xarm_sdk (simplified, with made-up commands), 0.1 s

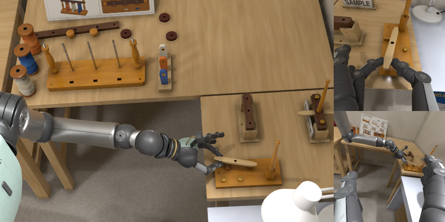R 419 -80 291, -7 98 -20, 94 13 30, 126, tips 0 -75 145, 23 74 147, 0 74 147, -23 74 147. L 584 380 61, 83 15 -55, 17 -99 -1, 10, tips 0 12 144, 23 -79 145, 0 -16 147, -23 -79 145. Camera 660 -368 1492, -15 53 -83, 98 16 -8
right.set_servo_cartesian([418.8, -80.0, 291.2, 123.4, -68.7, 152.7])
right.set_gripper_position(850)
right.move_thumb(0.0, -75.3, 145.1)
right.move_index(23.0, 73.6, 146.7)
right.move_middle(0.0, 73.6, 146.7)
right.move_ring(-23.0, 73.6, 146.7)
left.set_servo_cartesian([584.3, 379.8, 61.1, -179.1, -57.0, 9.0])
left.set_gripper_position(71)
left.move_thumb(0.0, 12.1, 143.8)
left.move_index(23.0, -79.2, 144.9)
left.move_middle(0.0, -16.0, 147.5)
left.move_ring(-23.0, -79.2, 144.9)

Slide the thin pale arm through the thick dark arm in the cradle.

right.set_servo_cartesian([418.5, -79.4, 291.3, 123.4, -68.7, 152.7])
left.set_servo_cartesian([557.0, 410.5, 70.5, -179.3, -57.5, 9.2])
left.set_gripper_position(0)
left.move_thumb(0.0, 8.3, 142.5)
left.move_index(23.0, -80.2, 143.9)
left.move_middle(0.0, -8.0, 144.5)
left.move_ring(-23.0, -80.2, 143.9)
